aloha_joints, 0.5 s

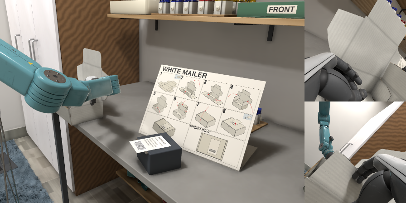R joints 48 47 -57 85 136 -51 -88, 474 -129 929, 8 59 -80, 11 79 60, 59, tips 15 9 124, 21 83 126, 4 84 126. L joints 34 45 -70 90 33 21 90, 459 79 881, 2 -98 -20, -99 0 -11, 10, tips 19 -35 124, 21 -62 126, 5 -56 123. Torso joints 335. Base. Camera 27 -1091 1269, 60 73 -33, 77 -63 2
[0.585, 0.788, -1.222, 1.562, 0.574, 0.371, 1.571, 0.10, 0.019, -0.035, 0.124, 0.021, -0.062, 0.126, 0.005, -0.056, 0.123, 0.831, 0.827, -1.001, 1.482, 2.371, -0.891, -1.531, 0.61, 0.015, 0.009, 0.124, 0.021, 0.083, 0.126, 0.004, 0.084, 0.126, 0.335, 0.000, 0.000, 0.000]

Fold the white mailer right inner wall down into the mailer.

[0.595, 0.777, -1.247, 1.522, 0.572, 0.388, 1.596, 0.15, 0.016, -0.033, 0.124, 0.021, -0.062, 0.126, 0.004, -0.061, 0.125, 1.085, 0.714, -1.305, 1.507, 2.001, -0.749, -1.121, 0.63, 0.015, 0.010, 0.125, 0.022, 0.085, 0.125, 0.004, 0.085, 0.125, 0.334, 0.000, 0.000, 0.000]
